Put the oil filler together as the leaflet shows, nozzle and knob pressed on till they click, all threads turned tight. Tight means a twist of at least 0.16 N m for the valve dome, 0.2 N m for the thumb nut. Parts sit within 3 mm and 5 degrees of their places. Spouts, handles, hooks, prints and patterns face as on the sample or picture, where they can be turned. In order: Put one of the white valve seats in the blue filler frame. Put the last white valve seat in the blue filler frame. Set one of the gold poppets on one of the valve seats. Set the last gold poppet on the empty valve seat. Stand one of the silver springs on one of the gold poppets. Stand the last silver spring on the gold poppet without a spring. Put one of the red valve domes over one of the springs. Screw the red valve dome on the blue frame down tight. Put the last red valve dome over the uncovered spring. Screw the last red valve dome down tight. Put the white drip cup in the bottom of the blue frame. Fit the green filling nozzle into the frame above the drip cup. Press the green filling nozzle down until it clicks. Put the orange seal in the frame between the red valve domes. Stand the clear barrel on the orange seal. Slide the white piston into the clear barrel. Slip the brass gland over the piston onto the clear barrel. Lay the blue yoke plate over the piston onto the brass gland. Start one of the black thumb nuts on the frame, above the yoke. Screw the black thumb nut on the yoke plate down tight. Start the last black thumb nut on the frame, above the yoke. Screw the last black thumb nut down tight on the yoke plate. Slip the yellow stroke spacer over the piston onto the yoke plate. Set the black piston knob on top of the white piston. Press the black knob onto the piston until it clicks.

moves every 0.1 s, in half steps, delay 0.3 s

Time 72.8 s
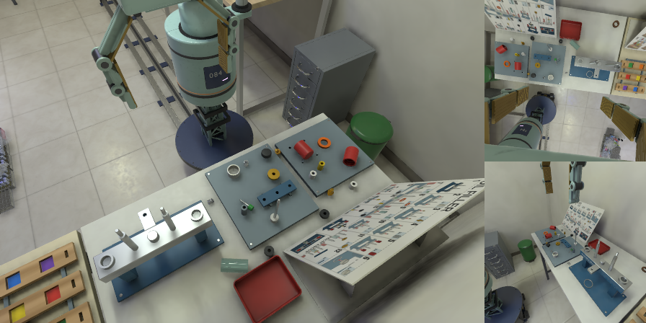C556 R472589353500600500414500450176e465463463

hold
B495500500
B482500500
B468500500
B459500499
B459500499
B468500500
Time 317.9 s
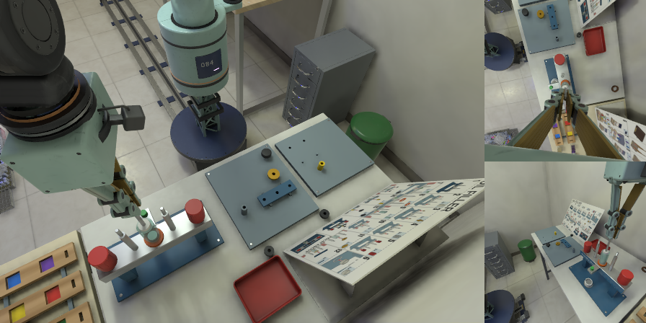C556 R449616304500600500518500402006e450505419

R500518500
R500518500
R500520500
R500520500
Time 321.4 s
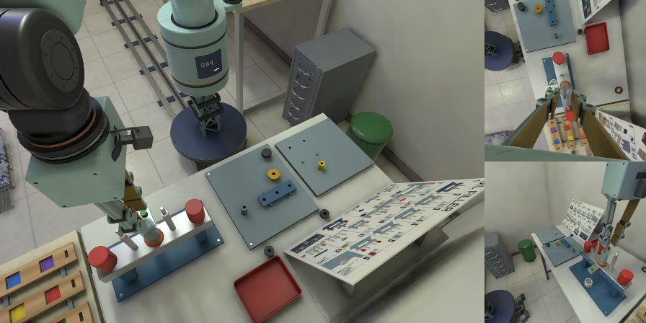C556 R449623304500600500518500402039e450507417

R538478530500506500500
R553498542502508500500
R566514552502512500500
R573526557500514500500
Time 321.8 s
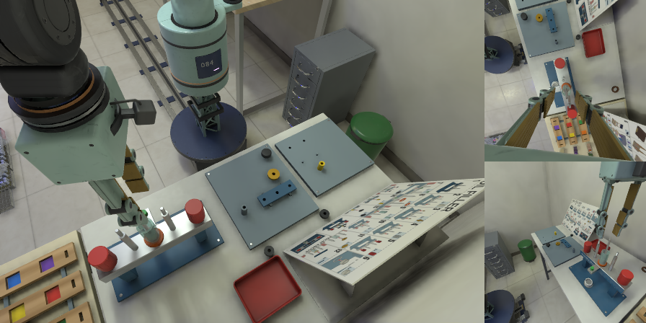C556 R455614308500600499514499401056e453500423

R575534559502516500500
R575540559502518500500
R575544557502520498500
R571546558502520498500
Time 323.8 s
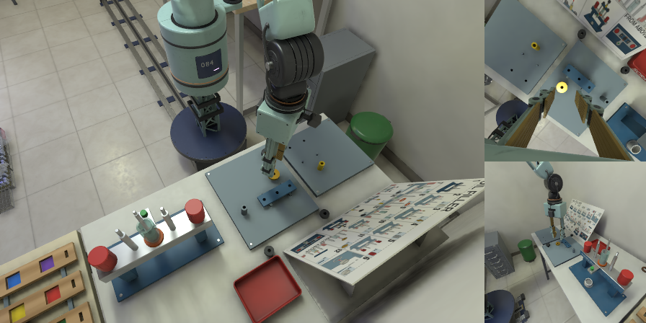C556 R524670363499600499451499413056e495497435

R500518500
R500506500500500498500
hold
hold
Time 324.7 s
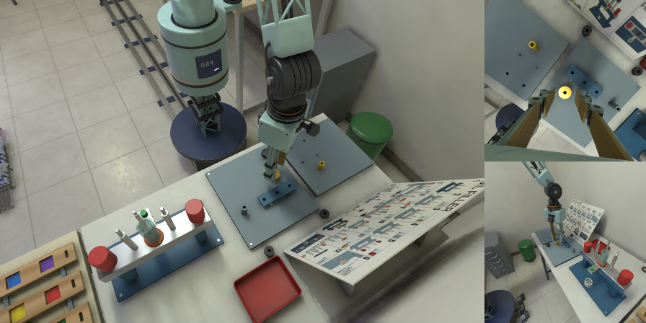C556 R525676363500600500451500413056e497500432

R500522500
R500514500
R500506500
hold
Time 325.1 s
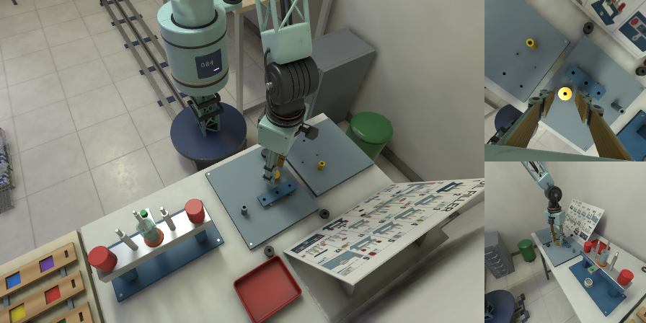C556 R525681364500600500451500413056e497503430

hold
hold
R500500500500502500476
hold
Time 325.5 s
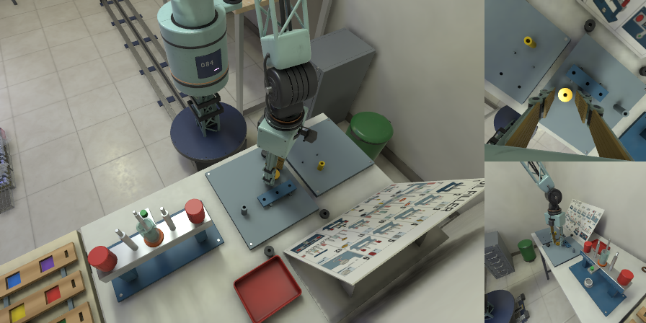C556 R525683364500600500451500413056e498504429

hold
hold
hold
hold
R500496500
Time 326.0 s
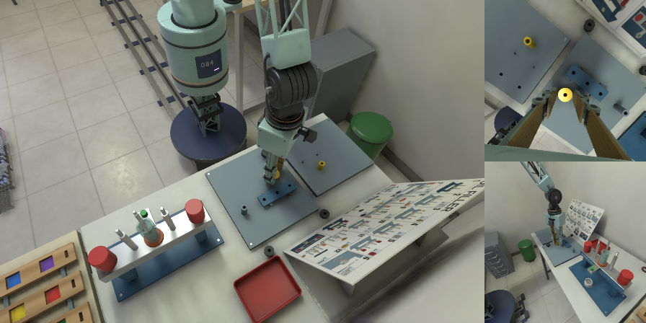C556 R525683364500600500450500413037e498504429

R500490500500500500493
R498478500500498500504
R494464497
R485448490
R473438478
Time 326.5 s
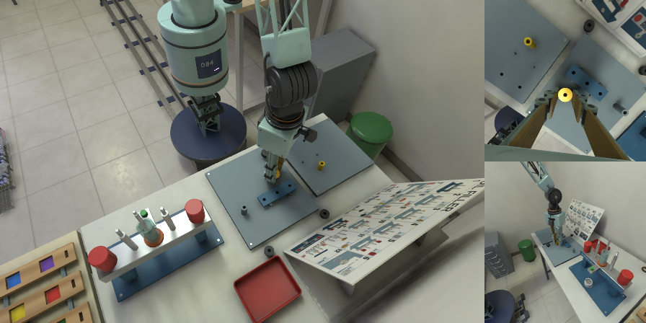C556 R525681364500600500450500413037e497502431

R458428466502498500500
R447426458502496500500
R442424454
R438426451500496502500
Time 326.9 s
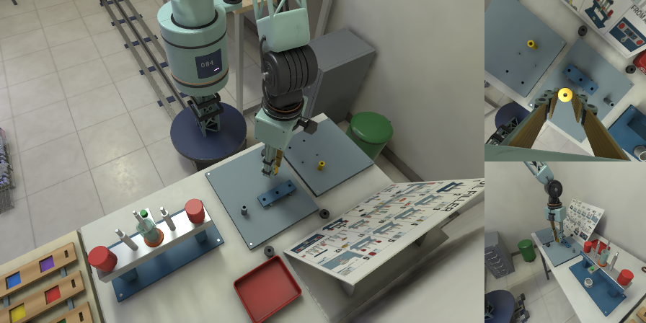C556 R522671361500600499451499413037e493498434

R436430451500494502500
R434430448
R433432446498496502500
R435434446498494502500
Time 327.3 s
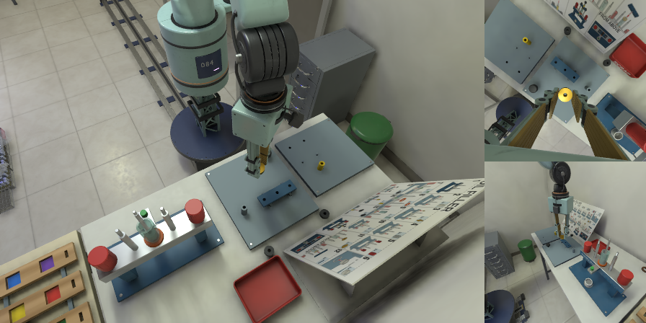C556 R510654351501600500454501411037e483492436

R435434446500494502500
R433436446500496502500
R431438446500496502500
R429438446498494502500
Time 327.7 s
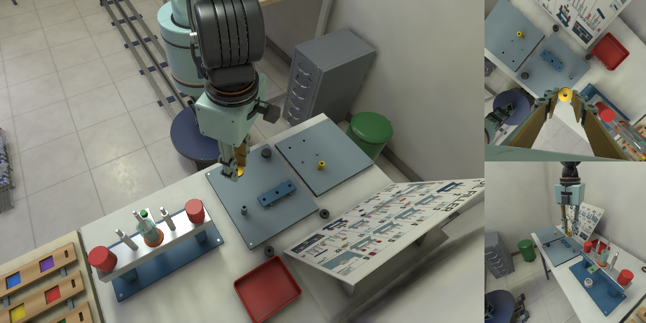C556 R493637338501600500458501409037e471490436

R429440444498494502500
R429442444498496502500
R429448442498496502500
R429450444500496502500
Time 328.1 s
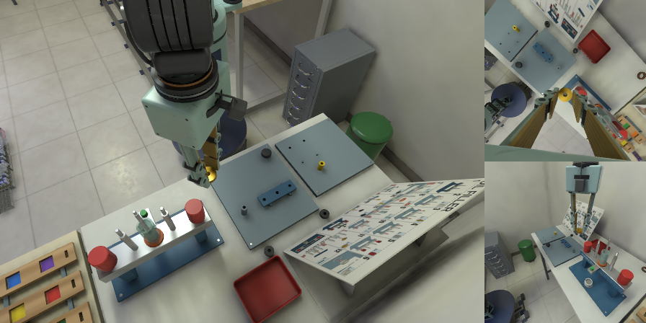C556 R478623326501600501462501408037e463492433

R435456446
R440466451498498502500
R449478459497498504500
R456490466
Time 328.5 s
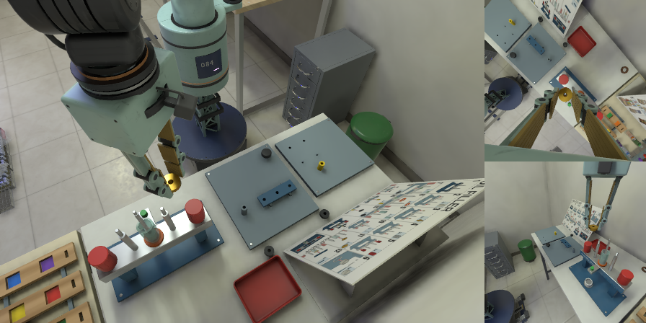C556 R462610314501600501464501407037e455497426

R469508474498498502500
R482524485
R493528493
R500520498
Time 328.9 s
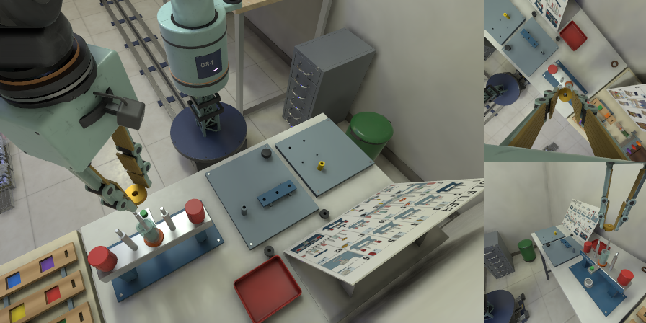C556 R451606306500600501466501406037e451503421

R502510500
hold
R500500500
hold
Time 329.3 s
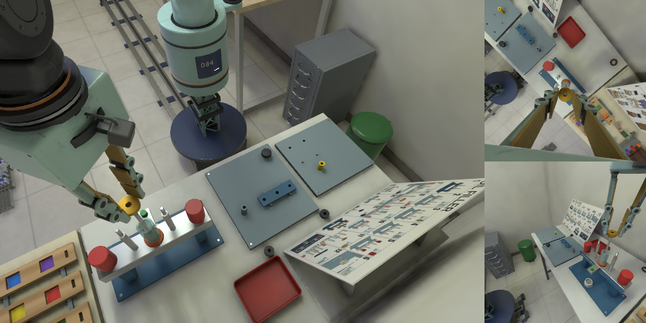C556 R449611304500600500466500406037e450504420

hold
R500500500
R500504500
R498508500
R498510498
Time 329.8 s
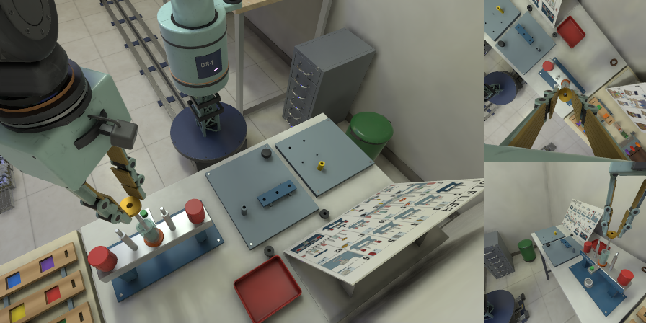C556 R450612304500600500466500406037e450504420

R500510500
R500510500
R500510500
R500510500
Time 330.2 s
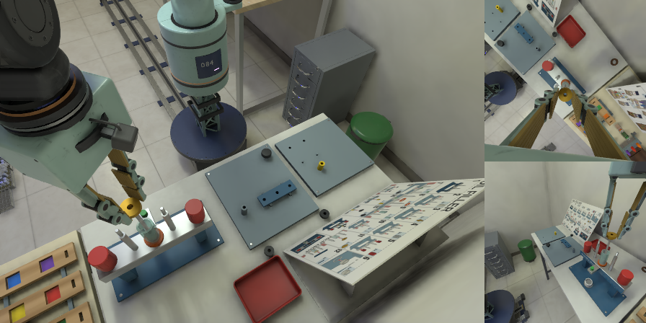C556 R449613304500600500466500406037e450504419

R500510500
R500510500
R500512500
R500512500
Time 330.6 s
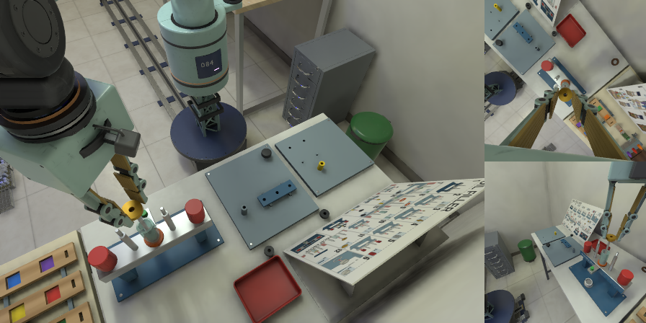C556 R449616304500600500466500406037e450505419

R500510500
R500510500
R500510500
R500510500
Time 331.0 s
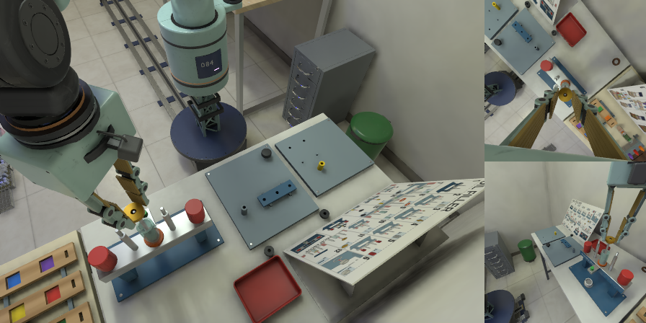C556 R449619304500600500466500406037e450506418

R502510500
R502512500
R500512500
R500510500
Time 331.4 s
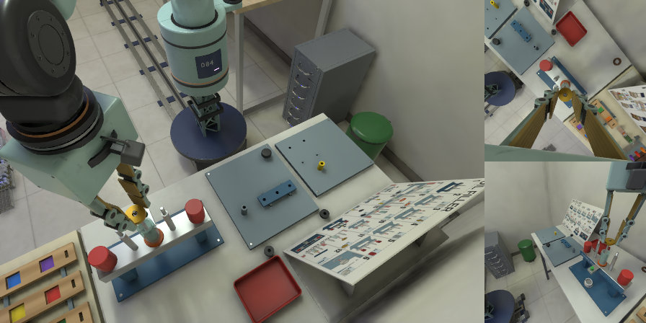C556 R449621304500600500466500406037e450506418

R500510500
R500510500
R500510500
R500510500
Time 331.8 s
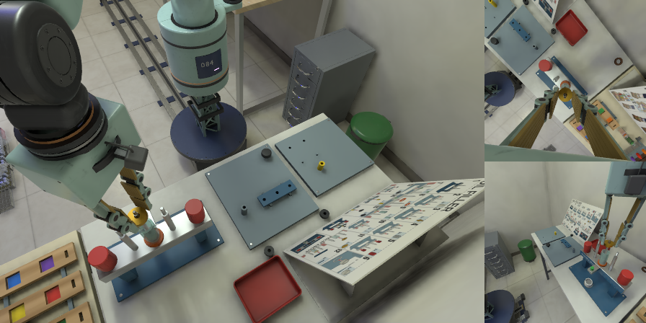C556 R449624304500600500466500406037e450507417

R500510500
R500510500
R500510500
R500510500
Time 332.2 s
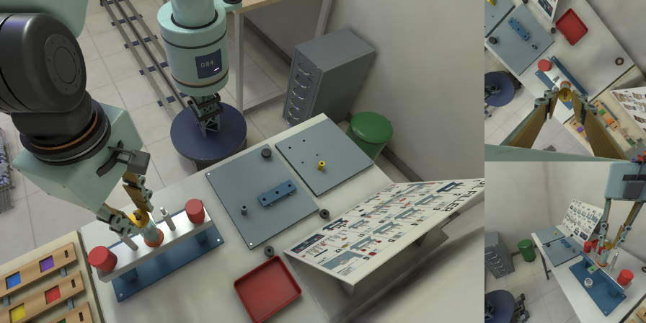C556 R449626304500600500466500406037e450507417

R500510500
R500510500
R500510500
R500510500
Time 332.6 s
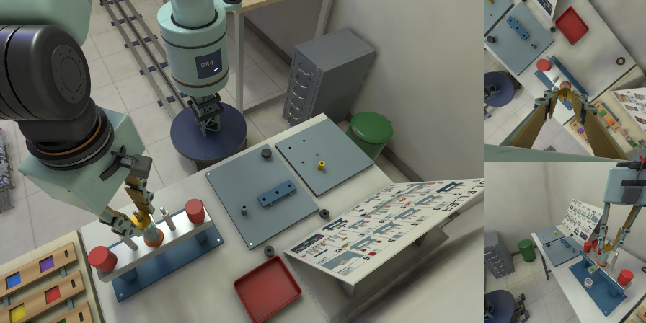C556 R449629304500600500466500406037e450508416

R500510500
R500512500
R500512500
R500510500
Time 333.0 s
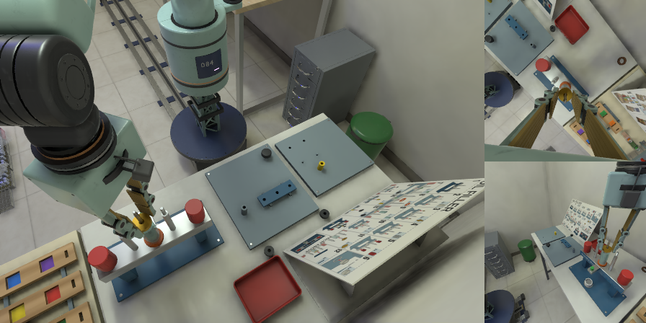C556 R449631304500600500466500406037e450509416

R500508500
hold
R500502500
hold
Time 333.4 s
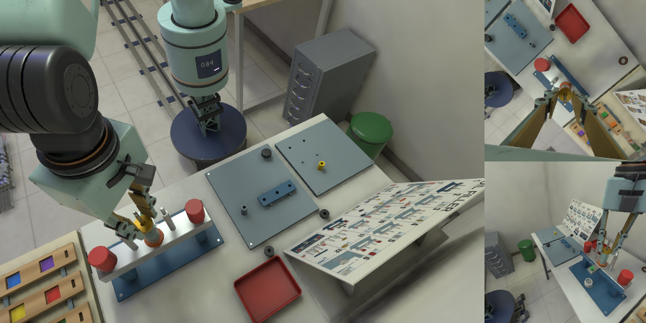C556 R449633304500600500466500406037e450509415

hold
R500502500500500500511
hold
hold
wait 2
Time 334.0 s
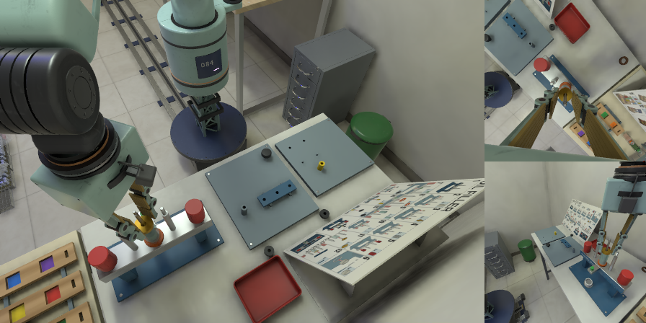C556 R449634304500600500466500406037e450509415

hold
R500494500500500500540
R500486500500500500540
R500474500500502500540
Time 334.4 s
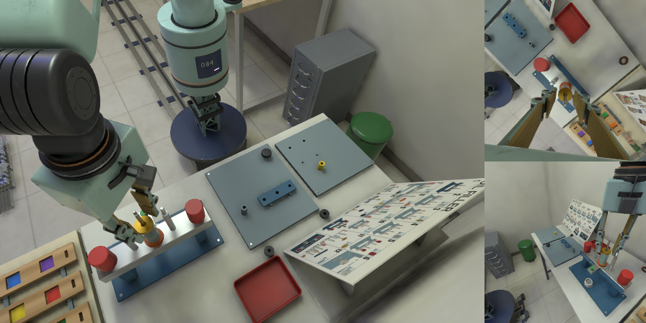C556 R449634304500600500466500406048e450509415

R500462500500502500540
R502446502500502500540
R505432505500504500539
R513426506500508500500
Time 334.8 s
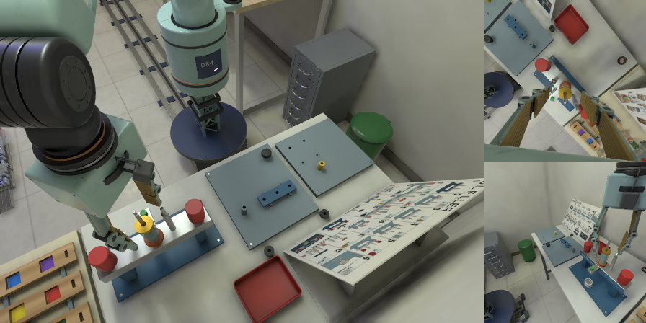C556 R449629304500600500465500406099e450508417

R523430511502508500500
R534446519502508500500
R543462524502510500500
R556484532502510500500
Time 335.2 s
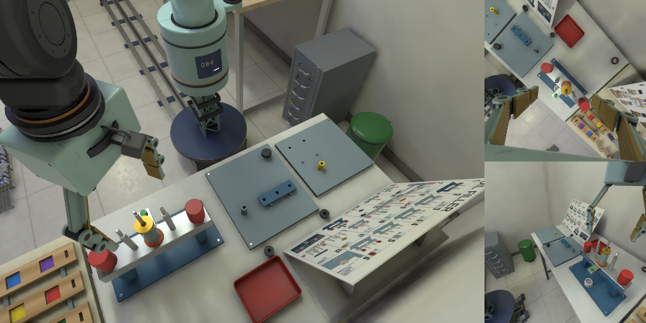C556 R451615305500600499461499408138e451504420

R567502538500512500500
R577520545500514500500
R580534546502516498500
R579546543502518498500
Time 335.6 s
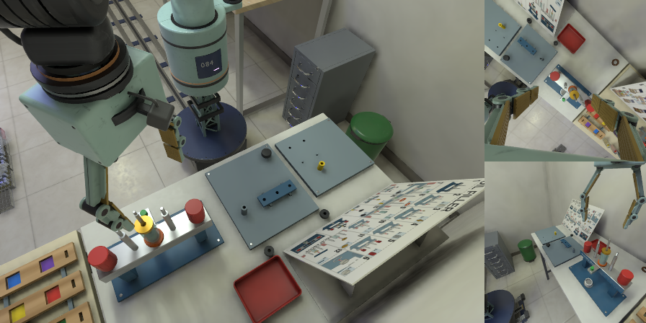C556 R462608311500600499455499411138e456498426

R575552541502518498500
R575554543500518498500
R573560540500520498500
R569562540502520498500
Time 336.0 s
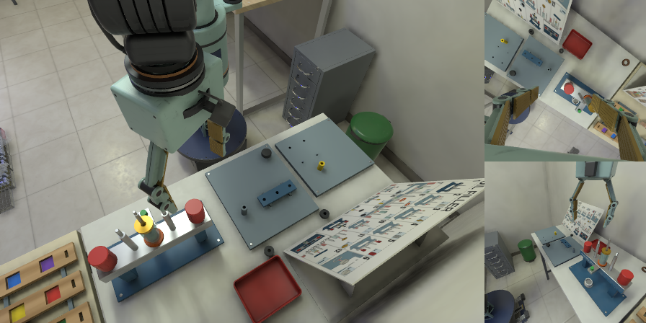C556 R482618322499600500442499419138e467493432

R567566538502518498500
R565568537500518498500
R565568539500518498500
R563570537500516498500
